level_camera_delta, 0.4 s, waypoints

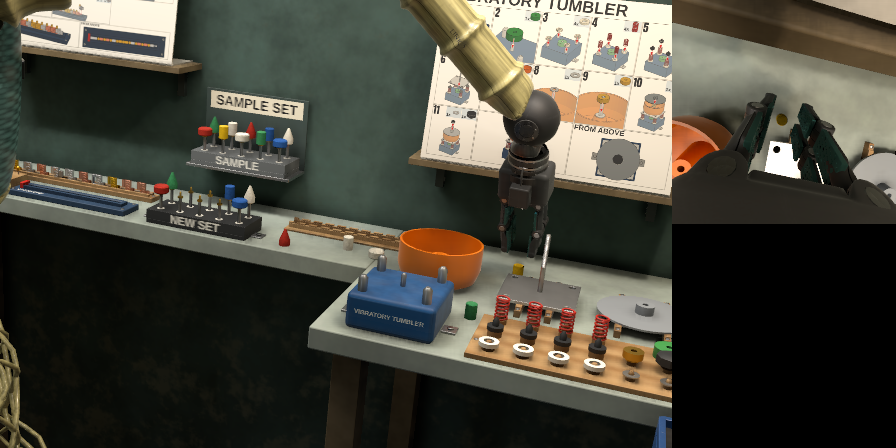R 353 449 1435, 13 94 31, 91 1 -41, 32. Camera 520, 2 30 95, 100 -8 0

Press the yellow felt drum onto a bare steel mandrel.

R503506502500500500500
